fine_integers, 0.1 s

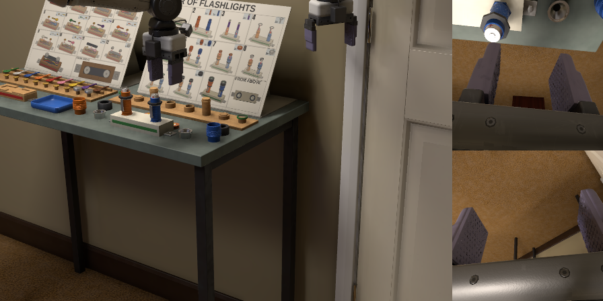R 103 -250 207, 0 -3 -100, 4 -100 3, 94. L 158 151 146, 0 0 -100, -84 -54 0, 51. Base. Camera -1505 541 609, 89 -29 -36, -31 -95 -1
10337,-24955,20672,31080,606,4,9400,15840,15085,14602,27527,-15115,-2,5140,0,0,0

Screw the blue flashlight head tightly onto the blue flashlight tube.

10320,-24991,20678,31077,606,4,9400,12506,11074,13202,29214,-11520,0,5139,-11,-5,0
